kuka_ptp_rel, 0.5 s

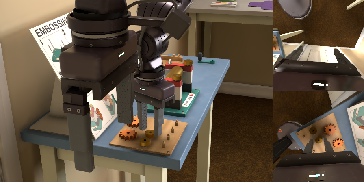R joints 99 -3 -129 72 -54 20 -79, 518 14 32, 0 0 -100, 92 -38 0, 36. L joints -19 125 13 105 -71 29 120, 433 420 242, 0 0 -100, 0 100 0, 110. Torso joints 728. Base. Camera 239 812 484, 34 -86 -39, -93 -35 -2

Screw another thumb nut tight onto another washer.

R: PTP_REL {A1 -1.36, A2 -0.27, A3 0.11, A4 -0.92, A5 -0.24, A6 -1.26, A7 -0.50}
R: GRIP(17.2)
L: PTP_REL {A1 -0.03, A2 -0.03, A3 -0.01, A4 0.02, A5 0.04, A6 -0.06, A7 0.02}
